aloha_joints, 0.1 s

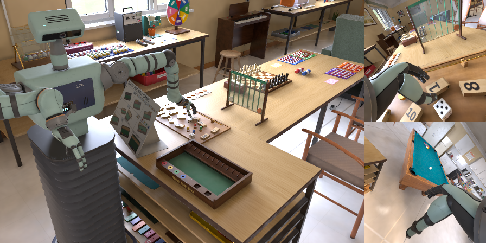R joints 94 74 -71 128 101 -95 107, 433 -173 382, 0 0 -100, 100 0 0, 81, tips 13 -10 103, 20 89 104, 5 90 105. L joints 22 96 -124 82 141 40 56, 34 762 41, 39 12 -91, 30 -95 0, 37, tips 13 -15 104, 20 -64 105, 5 -65 106. Torso joints 334. Base. Camera 1228 -469 973, -63 60 -50, 69 73 1
[0.384, 1.668, -2.157, 1.437, 2.454, 0.697, 0.970, 0.46, 0.013, -0.015, 0.104, 0.020, -0.064, 0.105, 0.005, -0.065, 0.106, 1.639, 1.300, -1.239, 2.241, 1.763, -1.664, 1.867, 1.00, 0.013, -0.010, 0.103, 0.020, 0.089, 0.104, 0.005, 0.090, 0.105, 0.334, 0.000, 0.000, 0.000]

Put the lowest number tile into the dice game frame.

[0.372, 1.643, -2.154, 1.413, 2.455, 0.699, 0.983, 0.45, 0.013, -0.015, 0.105, 0.020, -0.065, 0.106, 0.005, -0.065, 0.105, 1.639, 1.299, -1.240, 2.241, 1.763, -1.665, 1.868, 1.00, 0.013, -0.010, 0.103, 0.020, 0.089, 0.104, 0.005, 0.090, 0.105, 0.334, 0.000, 0.000, 0.000]
